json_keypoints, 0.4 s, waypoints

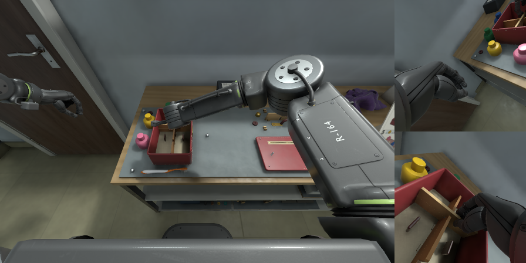R 534 80 832, 6 2 -100, 100 1 6, 0, tips 13 34 104, 20 46 105, 6 46 105, -8 35 47, -18 35 42. L 496 438 944, 0 0 -100, -94 34 0, 3, tips 12 -32 105, 20 -47 105, 6 -47 105, -8 -33 56, -18 -33 50. Base. Head 0 52. Camera 129 3 1310, 61 0 -79, 0 -100 0
{"right": {"points": [526.4, 78.0, 951.9, 523.9, 79.9, 831.6, 543.8, 80.0, 832.8], "thumb": [12.6, 33.9, 103.9], "index": [19.6, 45.8, 105.3], "middle": [5.7, 45.9, 104.9], "ring": [-8.1, 35.2, 46.9], "little": [-18.3, 35.2, 42.4]}, "left": {"points": [495.7, 438.6, 1064.1, 484.9, 442.3, 944.1, 506.4, 434.5, 944.1], "thumb": [12.5, -31.6, 104.6], "index": [19.6, -47.0, 104.9], "middle": [5.8, -47.1, 105.0], "ring": [-8.3, -33.4, 55.8], "little": [-17.7, -32.7, 49.7]}, "base": [0.0, 0.0, 0.000], "head": [-0.001, 0.907]}

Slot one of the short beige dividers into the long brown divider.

{"right": {"points": [526.3, 77.8, 943.1, 523.9, 79.8, 822.8, 543.8, 80.0, 824.0], "thumb": [18.9, 73.9, 74.9], "index": [14.5, 21.9, 91.3], "middle": [3.5, 25.7, 91.2], "ring": [-8.2, 34.5, 47.5], "little": [-18.0, 35.2, 42.3]}, "left": {"points": [495.7, 438.4, 1064.0, 484.9, 442.4, 944.0, 506.5, 434.5, 944.0], "thumb": [12.3, -32.2, 104.0], "index": [20.0, -46.4, 105.3], "middle": [5.8, -47.2, 105.1], "ring": [-8.3, -33.5, 56.0], "little": [-17.3, -32.7, 50.4]}, "base": [-0.1, -0.2, 0.000]}
